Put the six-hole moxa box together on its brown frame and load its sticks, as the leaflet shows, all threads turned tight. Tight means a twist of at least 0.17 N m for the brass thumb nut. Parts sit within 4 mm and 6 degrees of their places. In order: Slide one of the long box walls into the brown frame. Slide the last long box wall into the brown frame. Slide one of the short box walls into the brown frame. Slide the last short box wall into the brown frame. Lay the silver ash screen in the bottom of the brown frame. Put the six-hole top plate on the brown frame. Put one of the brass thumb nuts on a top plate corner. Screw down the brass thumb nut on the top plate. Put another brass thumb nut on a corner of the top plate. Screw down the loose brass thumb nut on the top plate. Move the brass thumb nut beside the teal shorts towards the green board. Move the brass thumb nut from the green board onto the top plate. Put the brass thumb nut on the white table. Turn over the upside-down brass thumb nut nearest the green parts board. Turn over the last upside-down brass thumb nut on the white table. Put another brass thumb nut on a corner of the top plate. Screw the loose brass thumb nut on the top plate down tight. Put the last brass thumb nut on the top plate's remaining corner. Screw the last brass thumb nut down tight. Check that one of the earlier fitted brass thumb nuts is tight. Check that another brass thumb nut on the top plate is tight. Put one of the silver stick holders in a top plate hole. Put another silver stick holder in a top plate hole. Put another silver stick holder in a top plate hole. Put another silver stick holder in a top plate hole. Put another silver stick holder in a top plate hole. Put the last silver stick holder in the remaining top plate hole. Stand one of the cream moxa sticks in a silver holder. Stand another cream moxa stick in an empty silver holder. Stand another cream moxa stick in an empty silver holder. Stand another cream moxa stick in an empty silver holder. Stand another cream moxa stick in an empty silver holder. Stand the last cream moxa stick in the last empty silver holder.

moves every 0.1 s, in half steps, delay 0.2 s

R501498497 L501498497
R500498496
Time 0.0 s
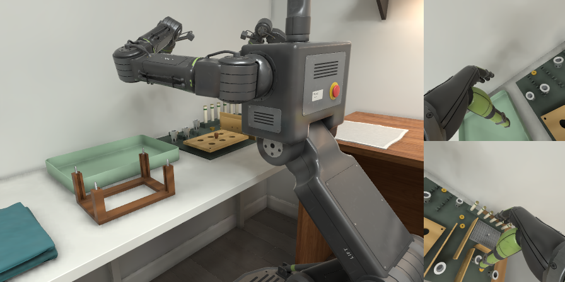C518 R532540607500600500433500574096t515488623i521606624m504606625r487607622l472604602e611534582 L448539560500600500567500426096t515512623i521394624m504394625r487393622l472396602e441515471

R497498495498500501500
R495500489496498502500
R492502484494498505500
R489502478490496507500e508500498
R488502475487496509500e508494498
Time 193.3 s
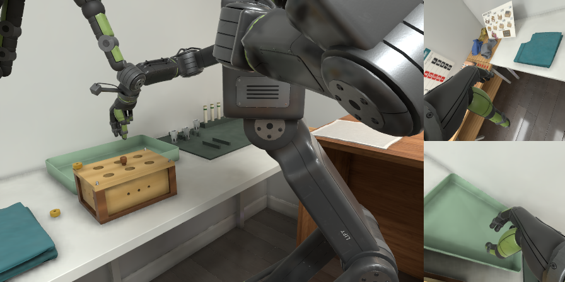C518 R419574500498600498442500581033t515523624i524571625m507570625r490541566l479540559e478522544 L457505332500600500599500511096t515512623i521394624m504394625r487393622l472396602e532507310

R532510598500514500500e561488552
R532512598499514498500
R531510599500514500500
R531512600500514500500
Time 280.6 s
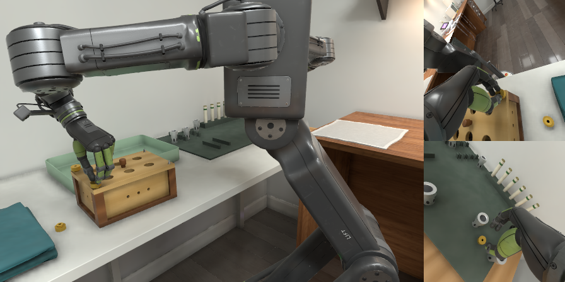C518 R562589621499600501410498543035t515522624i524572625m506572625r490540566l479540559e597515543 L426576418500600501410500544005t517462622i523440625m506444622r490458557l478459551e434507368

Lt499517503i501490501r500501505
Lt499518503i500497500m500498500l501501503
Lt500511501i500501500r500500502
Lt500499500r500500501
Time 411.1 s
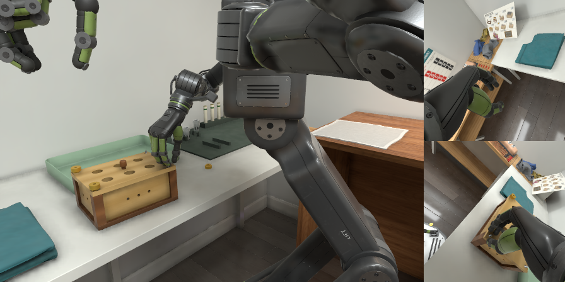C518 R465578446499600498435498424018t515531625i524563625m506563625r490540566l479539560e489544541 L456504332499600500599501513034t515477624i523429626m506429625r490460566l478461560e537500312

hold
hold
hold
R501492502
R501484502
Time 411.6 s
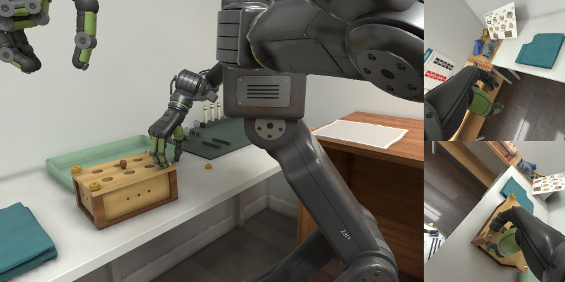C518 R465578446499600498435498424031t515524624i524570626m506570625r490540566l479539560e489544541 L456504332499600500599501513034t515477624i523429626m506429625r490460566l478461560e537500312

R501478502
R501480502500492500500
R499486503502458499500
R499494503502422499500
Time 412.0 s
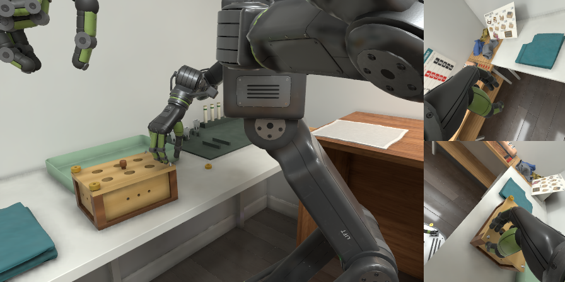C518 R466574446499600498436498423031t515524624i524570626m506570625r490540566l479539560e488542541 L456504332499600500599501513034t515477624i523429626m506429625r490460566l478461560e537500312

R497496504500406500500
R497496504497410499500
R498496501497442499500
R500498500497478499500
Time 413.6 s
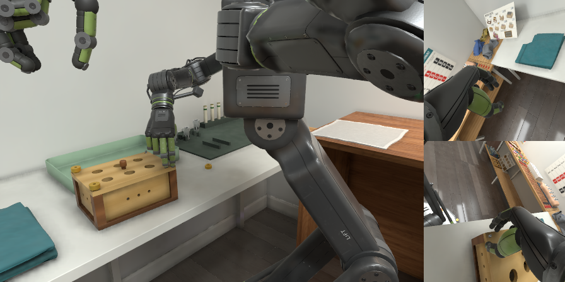C518 R465577446500600498504498400031t515524624i524570626m506570625r490540566l479539560e482531543 L456504332499600500599501513034t515477624i523429626m506429625r490460566l478461560e537500312

R499502503t500506500i500494500m500495500
hold
R501500502i500494500m500495500
Rt500505500i500495500m500494500
Rt500504499i500497499m500497499
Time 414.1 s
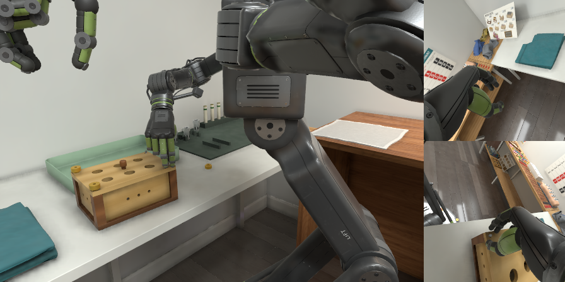C518 R465578446500600498504498400021t515529625i524564626m506566626r490540566l479539560e482531543 L456504332499600500599501513034t515477624i523429626m506429625r490460566l478461560e537500312

Rt501514496i499492498m500493497r500500497l500500498
R501498502500502500500t500504499i499497499m500498499r500500499l500500499
R501498502500510500500t501509497i499495498m500495498r500500498l500500498
R501500502500522500500t499493502i501503501m500503502r500500502l500500501
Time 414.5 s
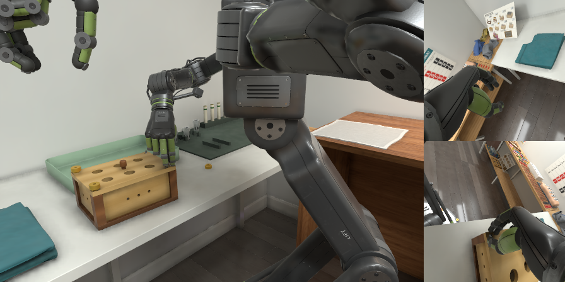C518 R465578446500600498504498400005t516538622i523557624m506559624r490540565l479539559e482532543 L456504332499600500599501513034t515477624i523429626m506429625r490460566l478461560e537500312

R501500502500534500500t499494502i501504502m500502502
R501498502500540500500t499492503
R501498502500542500500t500497501
R503498501500542500500
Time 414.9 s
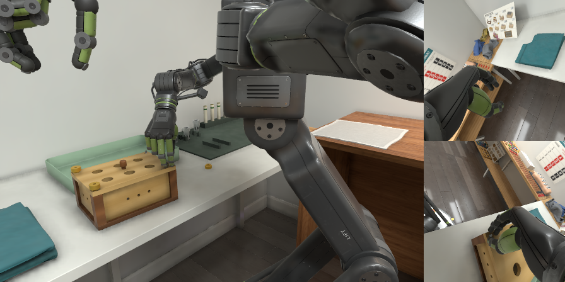C518 R465578446500600498481498402012t515534624i524560626m506561626r490540566l478539559e485534545 L456504332499600500599501513034t515477624i523429626m506429625r490460566l478461560e537500312

R500498500500542500500
R500498500500542500500
R501500502500544500500
R501498502501540502500
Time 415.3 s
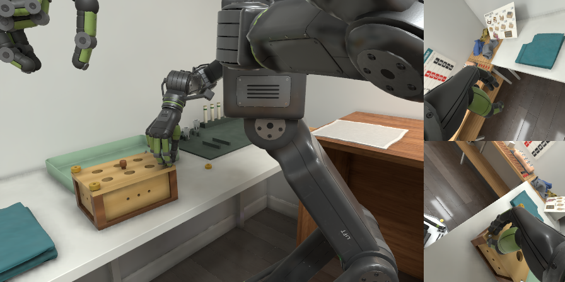C518 R465578446500600498454498411013t515533625i524560626m506561626r490540566l478539559e487538544 L456504332499600500599501513034t515477624i523429626m506429625r490460566l478461560e537500312

R501498502501524502500
hold
hold
R501498502t500495500i500505500m500505500
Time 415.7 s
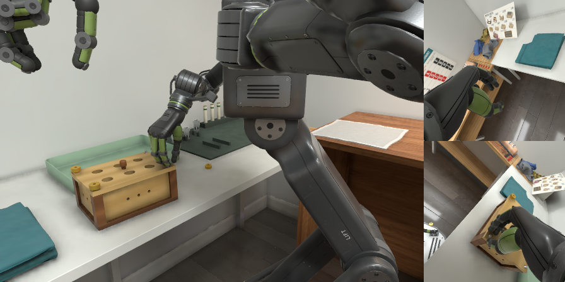C518 R465578446499600498435498424013t515533625i524560626m506561626r490540566l478539559e489544541 L456504332499600500599501513034t515477624i523429626m506429625r490460566l478461560e537500312

R501496502t500490500i500510500m500510500
hold
hold
hold
hold
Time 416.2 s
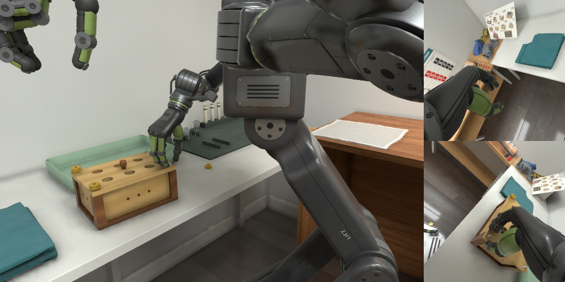C518 R465577446499600498435498424029t515525625i524569626m506569626r490540566l478539559e489544541 L456504332499600500599501513034t515477624i523429626m506429625r490460566l478461560e537500312

R501476502
R500452504
R498442514499502498500
R494446534499504498500
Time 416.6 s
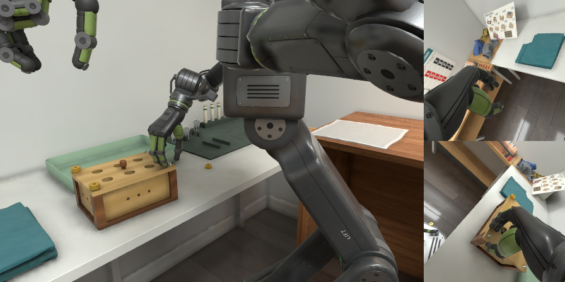C518 R465576446499600498435498424033t515523625i524570626m506570626r490540566l478539559e488543541 L456504332499600500599501513034t515477624i523429626m506429625r490460566l478461560e537500312

R489452563500510500500
R488460588500514500500
R487464600500516500500
R486466603500516500500e574440573
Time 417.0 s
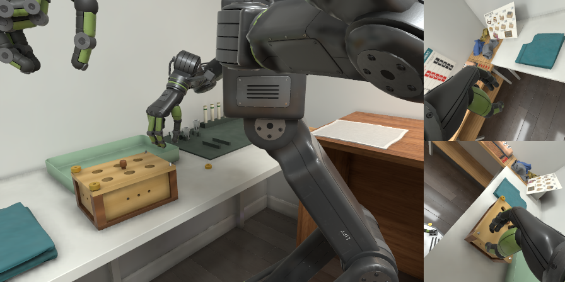C518 R464564453499600498432498426033t515523625i524570626m506570626r490540566l478539559e489536547 L456504332499600500599501513034t515477624i523429626m506429625r490460566l478461560e537500312

R487466600500516500500
R489464599502518499500
R491464600502518499500
R491466600500518500500
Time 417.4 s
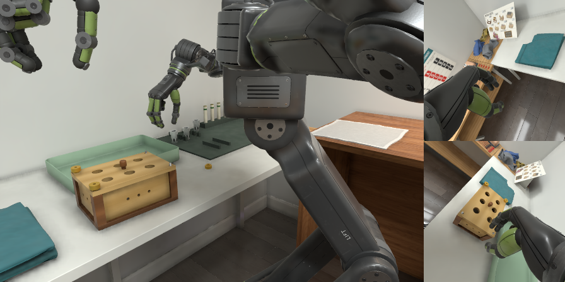C518 R461556475499600498424498435033t515523625i524570626m506570626r490540566l478539559e505524563 L456504332499600500599501513034t515477624i523429626m506429625r490460566l478461560e537501311

R492464602500520500500
R496464600500520500500
R497462599500520500500
R502462599499522498500
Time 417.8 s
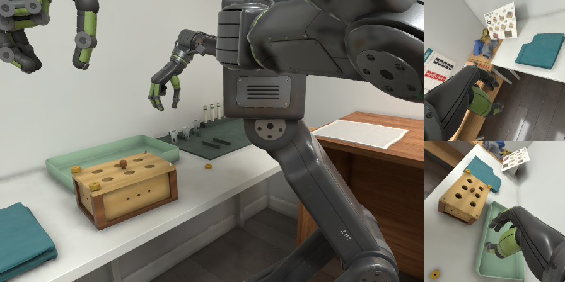C518 R459548497498600499415498447033t515523625i524570626m506570626r490540566l478539559e526512571 L456504332499600500599501513034t515477624i523429626m506429625r490460566l478461560e537501311

R505460596501524497500
R507458597502524499500
R512456597500524500500
R515456595500526500500
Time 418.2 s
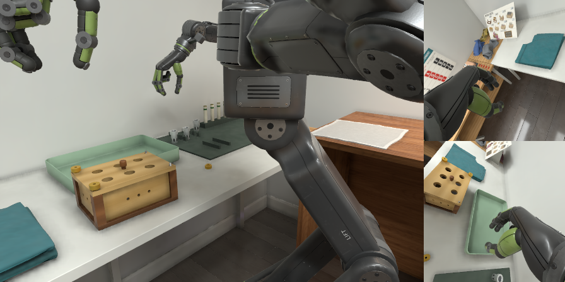C518 R459540519499600499407498462033t515523625i524570626m506570626r490540566l478539559e543503572 L456504332499600500599501513034t515477624i523429626m506429625r490460566l478461560e537501311

R520454590502528499500
R526450590502530499500
R535448585500530500500
R543446579500532500500e552486479
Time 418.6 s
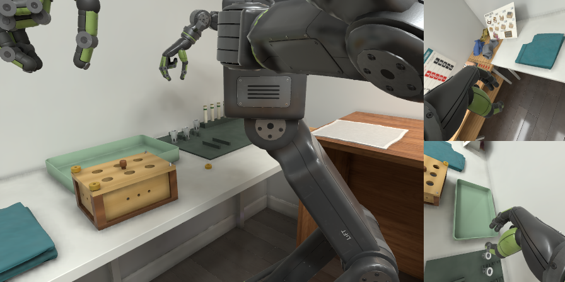C518 R463530540498600499402498481033t515523625i524570626m506570626r490540566l478539559e557496570 L456504332499600500599501513034t515477624i523429626m506429625r490460566l478461560e537501311

R550444571502534499500
R559442565502534499500
R568444551499534498500
R576442541499534498500
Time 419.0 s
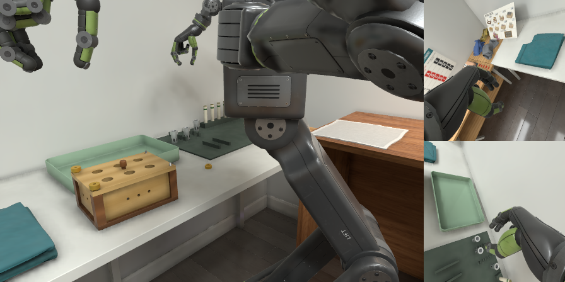C518 R472518557497600500400497506033t515523625i524570626m506570626r490540566l478539559e569492565 L456504332499600500599501513034t515477624i523429626m506429625r490460566l478461560e537500311

R581442529502534499500
R584446517502534499500
R586450507499532498500
R584456499499530498500
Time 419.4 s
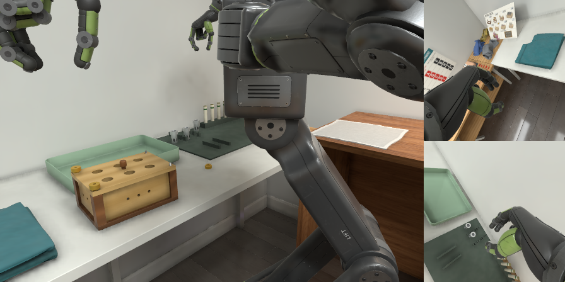C518 R489506567498600500405498531033t515523625i524570626m506570626r490540566l478539559e582489557 L456504332499600500599501513034t515477624i523429626m506429625r490460566l478461560e537500311

R571466494499524498500
R552476492500516500500e531504467
R524490495500508500500e514506484
R504498500
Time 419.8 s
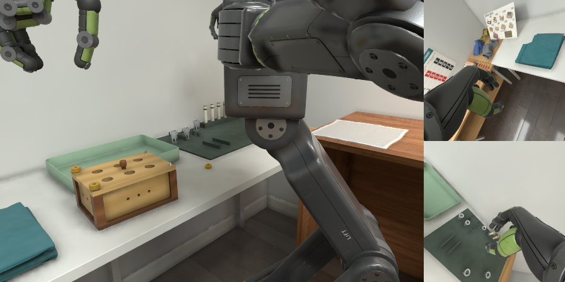C518 R510496567498600501415498553033t515523625i524570626m506570626r490540566l478539559e595488544 L456504332499600500599501513034t515477624i523429626m506429625r490460566l478461560e537500311

hold
R496500502499500498500
hold
hold
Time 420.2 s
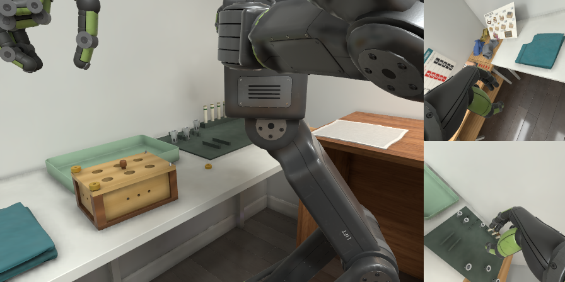C518 R512495566497600501416498555033t515523625i524570626m506570626r490540566l478539559e596488544 L456504332499600500599501513034t515477624i523429626m506429625r490460566l478461560e537500311

R498504501 L498504501
R498516501e502518499 L498516501e500518500
R498528501e500532500 L498528501e500534500
R498538501e500540500 L498538501e503540501
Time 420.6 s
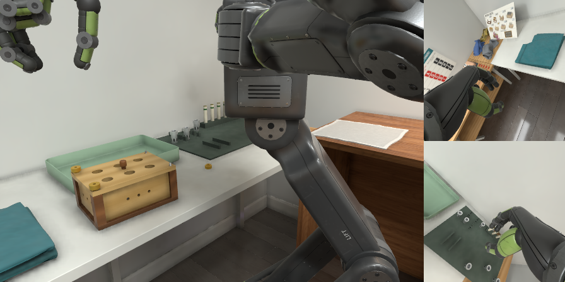C518 R512495566498600500416498555033t515523625i524570626m506570626r490540566l478539559e596488544 L456504332499600500599501513034t515477624i523429626m506429625r490460566l478461560e537501311

R498546501e503542496 L498546501e508540503
R497548499e505544496 L498548501e508544503
R497544499e503544496 L497544499e503544501
R496538502e500542500 L496538500e500542500
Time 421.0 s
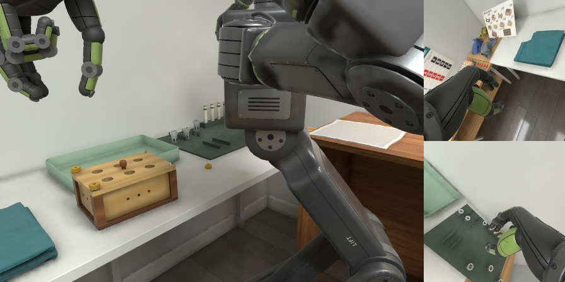C518 R512506566498600500416498555033t515523625i524570626m506570626r490540566l478539559e596498543 L456514332499600500599501513034t515477624i523429626m506429625r490460566l478461560e538511312

R496540502e500542500 L496538502e500542500
R496540502e502540499 L498540501e503542501
R498534501e501536497 L498536501e503538501
R498538501e501540497 L498538501e503540501
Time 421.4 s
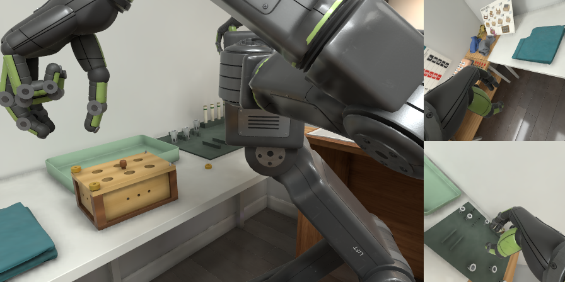C518 R512514566498600500416498555033t515523625i524570626m506570626r490540566l478539559e596505544 L456522332499600500599501513034t515477624i523429626m506429625r490460566l478461560e538518312

R498542501e502544499 L498540501e503544501
R498534501e502538499 L498534501e501538502
R498532501e501536497 L496534502e503536501
R498538501e501540497 L496540502e503540501
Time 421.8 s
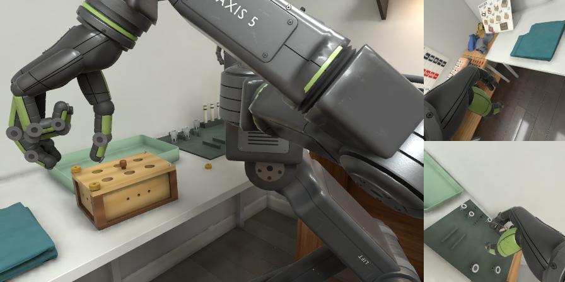C518 R512523566498600500416498555033t515523625i524570626m506570626r490540566l478539559e596514544 L456531332499600500599501513034t515477624i523429626m506429625r490460566l478461560e538527312

R497542499e502544499 L498540501e503544501
R497536499e502538499 L497534499e503538501
R496534502e501534497 L497532499e503536501
R496534502e501538497 L498536501e503540501
